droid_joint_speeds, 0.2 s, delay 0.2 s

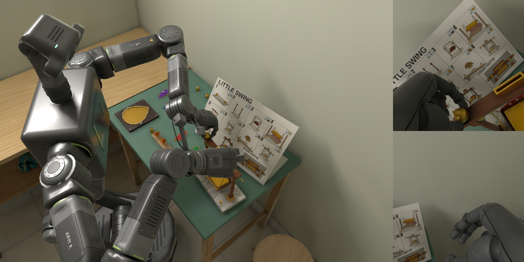R joints 105 73 -81 131 -112 61 -92, 442 -201 433, 29 50 -82, 95 -22 20, 22, tips 15 28 125, 24 65 126, 7 65 125, -10 40 66, -22 39 60. L joints 97 17 -99 112 -119 100 -61, 429 25 249, 0 -1 -100, -91 -42 0, 0, tips 5 -37 124, 24 -61 125, 7 -44 70, -10 -42 62, -22 -41 56. Torso joints 354. Base. Camera 297 -648 1110, 9 63 -77, 99 -13 0

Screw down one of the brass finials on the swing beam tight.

[0.00, 0.00, 0.00, 0.00, 0.00, 0.00, 0.00, 0.77, 0.000, 0.000, 0.000, 0.000, 0.000, 0.000, 0.000, 0.000, 0.000, 0.000, 0.000, 0.000, 0.000, 0.000, 0.000, 0.00, 0.00, 0.00, 0.00, 0.00, 0.00, 0.00, 0.97, -0.010, 0.013, 0.001, 0.012, -0.010, 0.000, 0.000, 0.000, 0.000, 0.000, 0.000, 0.000, 0.000, 0.000, 0.000, 0.000, 0.000, 0.000, 0.00]
